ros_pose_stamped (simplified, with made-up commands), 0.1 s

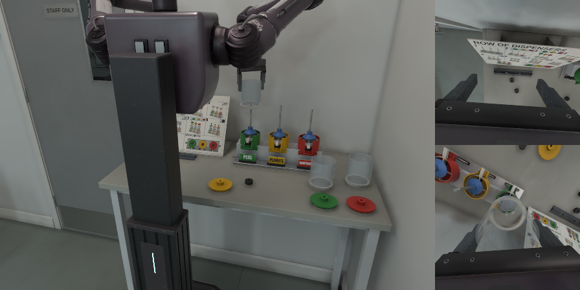R 476 -180 1205, 0 0 -100, -53 85 0, 91. L 559 247 1260, 0 0 -100, 0 -100 0, 110. Base. Camera -802 -405 1491, 88 26 -39, 28 -96 -2
right_pose: {position: {x: 0.4760, y: -0.1802, z: 1.2053}, orientation: {x: -0.276, y: 0.961, z: 0.000, w: 0.000}}
right_gripper: {position: 0.0913}
left_pose: {position: {x: 0.5585, y: 0.2470, z: 1.2601}, orientation: {x: 1.000, y: 0.000, z: 0.000, w: 0.001}}
left_gripper: {position: 0.1100}
base: {forward: 0.0000, left: 0.0000, turn_left: 0.000}

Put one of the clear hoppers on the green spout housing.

right_pose: {position: {x: 0.4780, y: -0.1821, z: 1.1544}, orientation: {x: -0.265, y: 0.964, z: 0.000, w: 0.001}}
right_gripper: {position: 0.0862}
left_pose: {position: {x: 0.5590, y: 0.2474, z: 1.2598}, orientation: {x: 1.000, y: 0.000, z: 0.000, w: 0.002}}
base: {forward: 0.0001, left: 0.0000, turn_left: 0.000}
